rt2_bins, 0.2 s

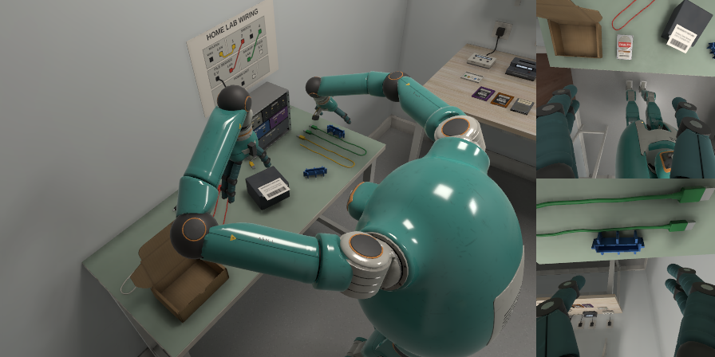R 587 -493 87, -1 -53 -85, 100 -2 0, 114, tips 0 -66 145, 12 65 147, -12 65 147. L 406 169 360, 0 0 -100, 0 -100 0, 126, tips 0 75 145, 12 -74 147, -12 -74 147. Base. Camera -170 645 1077, 52 -49 -70, -75 -66 -9

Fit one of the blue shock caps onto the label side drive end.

0 129 124 110 125 128 126 26 128 128 128 128 128 128 128 128 128 128 128 128 128 128 128 0 128 128 128 128 128 128 128 128 128 128 128 128
